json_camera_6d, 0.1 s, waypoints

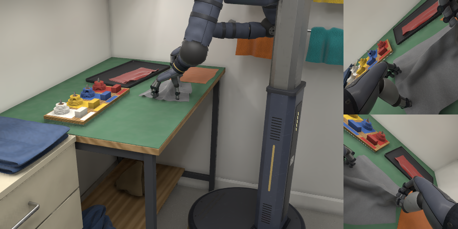R 32 -206 1888, 0 93 38, -94 -13 32, 0, tips 16 43 122, 21 56 124, 4 54 124, -12 52 122, -28 54 109. L -21 -82 1734, -1 92 38, 94 14 -32, 81, tips 15 1 125, 21 -94 125, 4 -97 125, -13 -94 122, -28 -96 107. Base. Camera 596, 0 -93 -38
{"right": {"position": [0.032, -0.206, 1.888], "rotation": [-0.348, 0.354, -0.868, -0.938, -0.134, 0.321], "gripper": 0.000, "thumb": [0.016, 0.043, 0.122], "index": [0.021, 0.056, 0.124], "middle": [0.004, 0.054, 0.124], "ring": [-0.012, 0.052, 0.122], "little": [-0.028, 0.054, 0.109]}, "left": {"position": [-0.021, -0.082, 1.734], "rotation": [0.347, -0.354, 0.869, 0.938, 0.142, -0.317], "gripper": 0.081, "thumb": [0.015, 0.001, 0.125], "index": [0.021, -0.094, 0.125], "middle": [0.004, -0.097, 0.125], "ring": [-0.013, -0.094, 0.122], "little": [-0.028, -0.096, 0.107]}, "base": [0.000, 0.000, 0.000]}

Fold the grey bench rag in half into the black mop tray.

{"right": {"position": [0.032, -0.205, 1.889], "rotation": [-0.348, 0.354, -0.868, -0.937, -0.143, 0.318], "gripper": 0.000, "thumb": [0.016, 0.050, 0.119], "index": [0.021, 0.052, 0.123], "middle": [0.004, 0.053, 0.123], "ring": [-0.012, 0.054, 0.122], "little": [-0.028, 0.055, 0.109]}, "left": {"position": [-0.020, -0.080, 1.734], "rotation": [0.347, -0.354, 0.869, 0.938, 0.139, -0.319], "gripper": 0.086, "thumb": [0.015, 0.003, 0.125], "index": [0.021, -0.096, 0.125], "middle": [0.004, -0.103, 0.125], "ring": [-0.013, -0.096, 0.122], "little": [-0.028, -0.097, 0.107]}, "base": [0.000, 0.000, 0.000]}
